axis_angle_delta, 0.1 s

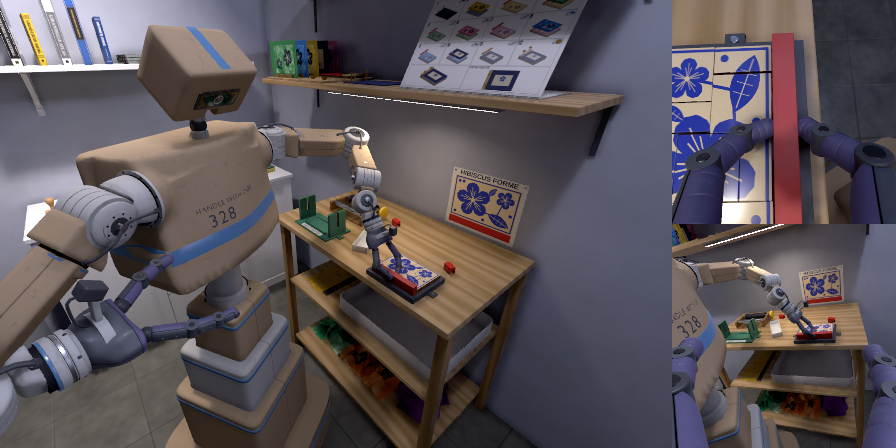R 263 -320 335, 20 98 -7, 95 -21 -24, 126, tips 0 -74 146, 0 74 147. L 461 212 45, 51 -28 -81, -49 -87 0, 14, tips 0 17 145, 0 -14 146. Base. Camera 597 -592 634, -33 82 -46, 93 37 -1

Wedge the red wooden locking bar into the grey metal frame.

right position: 0.0 0.0 0.0; rotation: 0.14 0.99 0.07 0.1; index: 0.0 0.0 0.0
left position: 0.0 0.0 0.1; rotation: -0.11 0.99 0.01 0.5; gripper: 2.0; thumb: 0.0 0.3 0.0; index: 0.0 -0.4 0.0
